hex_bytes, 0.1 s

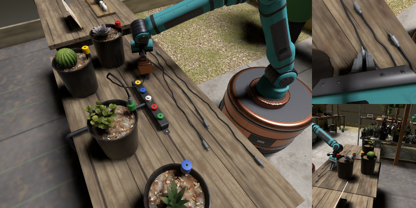R -83 666 897, -3 90 42, 99 -1 10, 12. Camera 685, -1 78 63, 100 1 0

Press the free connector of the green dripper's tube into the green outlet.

800800800800800800FFF
